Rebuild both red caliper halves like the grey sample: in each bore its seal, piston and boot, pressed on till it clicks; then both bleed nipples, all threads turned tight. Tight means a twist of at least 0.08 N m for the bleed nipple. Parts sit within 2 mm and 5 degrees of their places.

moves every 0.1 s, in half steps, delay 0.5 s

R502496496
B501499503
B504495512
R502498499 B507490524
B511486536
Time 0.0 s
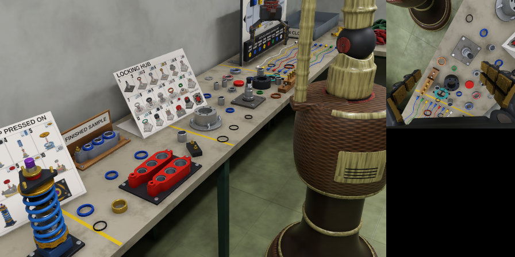C529 R582627673500600501400500502132e622493600

B515483547
B518479556
B520476564
B522473570
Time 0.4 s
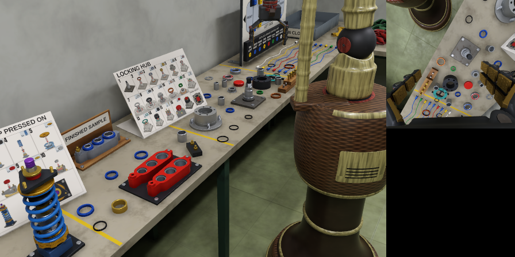C529 R580626673500600500400500499132e623493601

B524472574
B525471576
B525471577
B525472575
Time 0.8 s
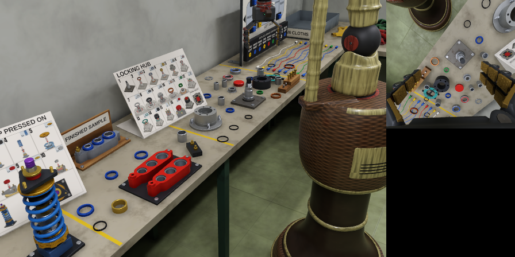C529 R571627669500600500402500482132e626493606

B524474571
B521476566
B518478559
B516481550
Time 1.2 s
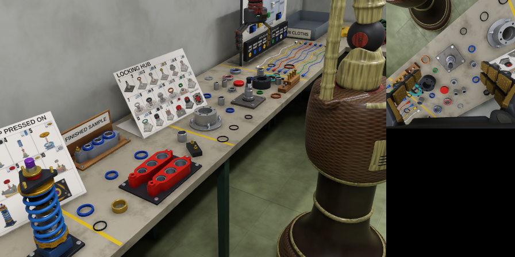C529 R561627662500600500408500460132e628493612

B513485539
B509489528
B505493516
hold
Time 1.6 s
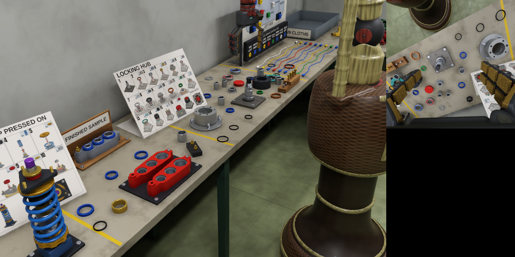C529 R553627653500600500418500443132e629493618

hold
hold
hold
hold
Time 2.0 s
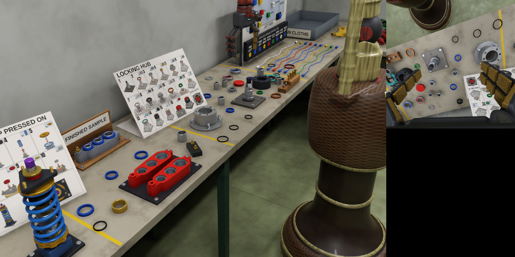C529 R550627649500600500424500436132e629493621

R515504528500506500460
R525512555500512500460
R535520579500518500460
R539522593500522500500
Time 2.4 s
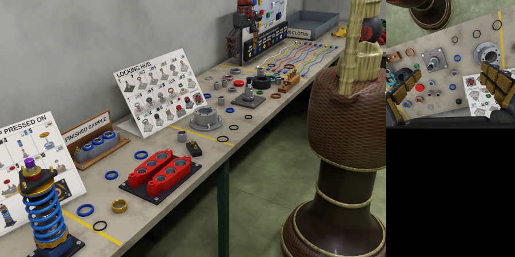C529 R550627649500600500424500435132e629493622

R541524597502522499500
R541524597503522501460
R541524597503522501460
R542522599502522499460
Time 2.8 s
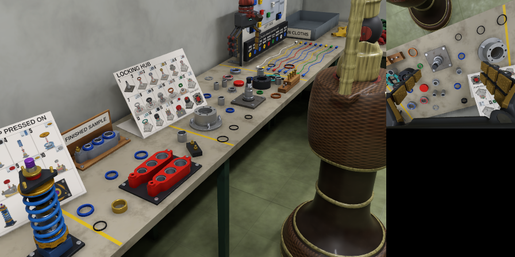C529 R554630660500600500419500442131e628494626

R542524599502522499460
R540524600504522500500
R541524597504522500500
R541522597502524499500
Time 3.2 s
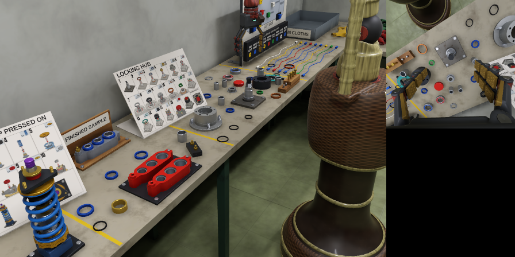C529 R563635681499600499410499457101e627496636

R540524600502524499500
R540524600503522501500
R540524600503522501500
R540524600502522499500
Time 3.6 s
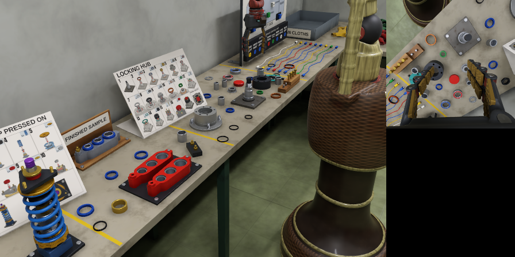C529 R571641703500600499404499472073e626501647

R540524600503522498500
R539524598503522498500
R539522598503522501500
R539524598503522501500
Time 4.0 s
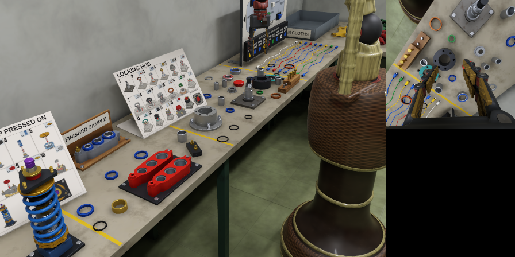C529 R580647724499600499401499490061e626508661

R541524597502522499500
R539524598502522499500
R538524599503522501500
R538524596503524501500
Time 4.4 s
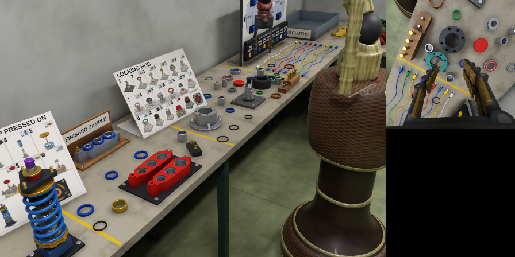C529 R588653746500600499400500506061e627516675

R538522596502524499500
R538524596502522499500
R537526597504522500500
R537530595504522500500
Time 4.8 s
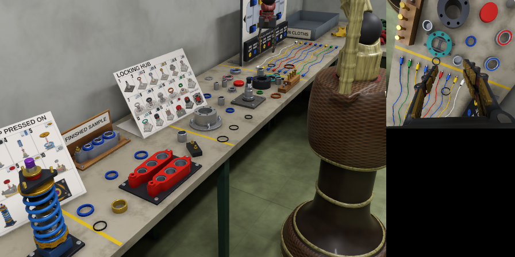C529 R597659768500600499403500523061e630528689

R534542585502522499500
R528560572502522499500
R518568548503520501500
R508562524504516500500
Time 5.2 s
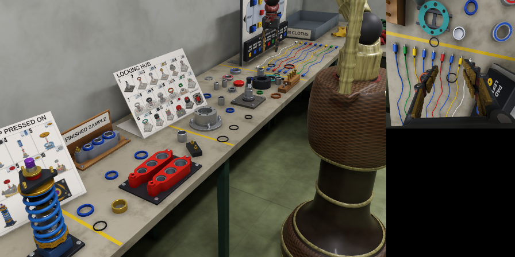C529 R606666789500600499408500540061e634543702

R501538506504510500500
R497516499
R498502497
hold
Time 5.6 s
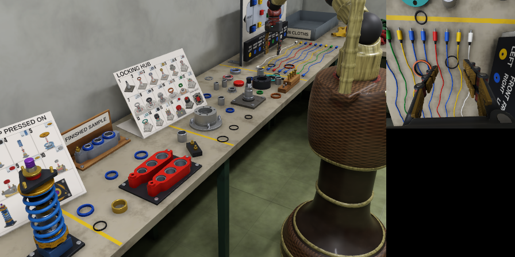C529 R612678805500600498416501554061e637564713

hold
hold
hold
hold
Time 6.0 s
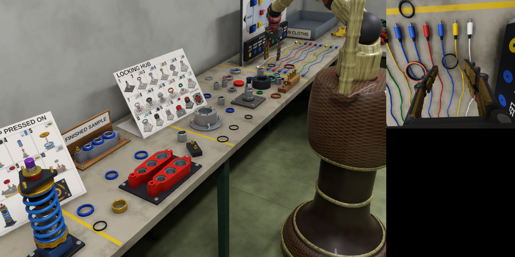C529 R613684807500600500418500558061e637568714

R500492496
R499492494
hold
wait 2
R499516491
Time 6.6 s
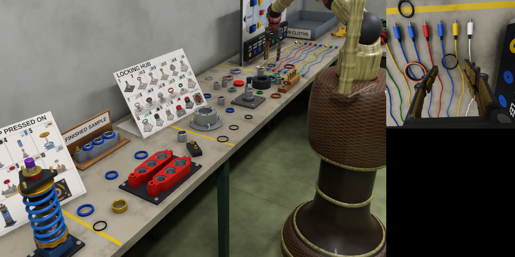C529 R613684807500600500418500558061e636568714

R497534488
R498538489
R500524496500500500500
R501514497
R500510496
